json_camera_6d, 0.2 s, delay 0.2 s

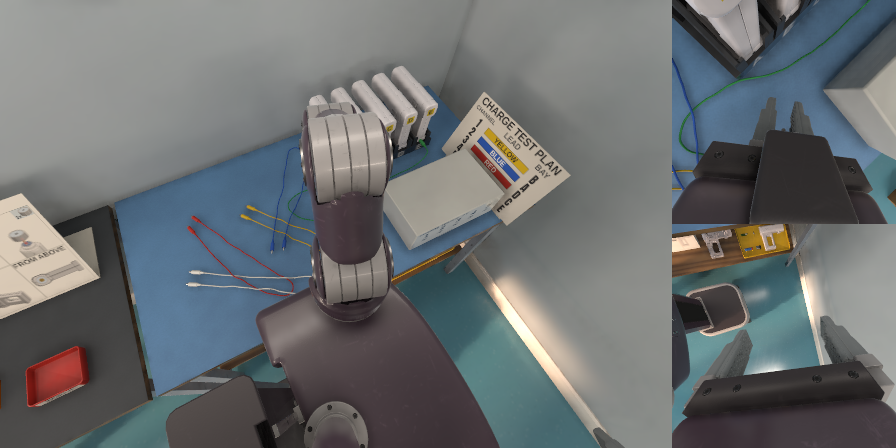R 398 262 408, 15 5 99, 89 -43 -12, 94. L 36 -118 1000, 27 9 96, 89 36 -29, 23. Base. Head 63 63. Camera 934, 0 -45 -89
{"right": {"position": [0.398, 0.262, 0.408], "rotation": [-0.424, -0.899, 0.108, 0.893, -0.435, -0.118], "gripper": 0.094}, "left": {"position": [0.036, -0.118, 1.000], "rotation": [0.375, -0.927, -0.020, 0.886, 0.364, -0.288], "gripper": 0.023}, "base": [0.000, 0.000, 0.000], "head": [1.100, 1.099]}

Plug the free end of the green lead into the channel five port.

{"right": {"position": [0.399, 0.262, 0.408], "rotation": [-0.424, -0.899, 0.109, 0.893, -0.435, -0.119], "gripper": 0.094}, "left": {"position": [0.035, -0.102, 0.997], "rotation": [0.586, -0.799, -0.137, 0.704, 0.585, -0.403], "gripper": 0.021}, "base": [0.000, 0.000, 0.000], "head": [1.100, 1.099]}
